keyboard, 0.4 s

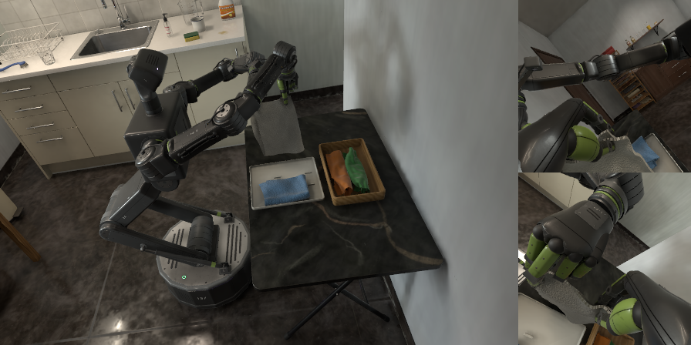R -5 742 1231, 0 97 -25, 1 25 97, 1, tips 15 37 125, 24 52 126, 6 54 127, -10 43 56, -22 42 51. L -126 750 1227, -1 82 -57, 0 57 82, 2, tips 15 -35 126, 24 -52 126, 8 -53 127, -10 -43 56, -22 -41 51. Base. Camera 1029, -10 66 74, 99 15 0

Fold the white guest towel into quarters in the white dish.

R> f25 s6 x1 L> a1 f25 s6 x2
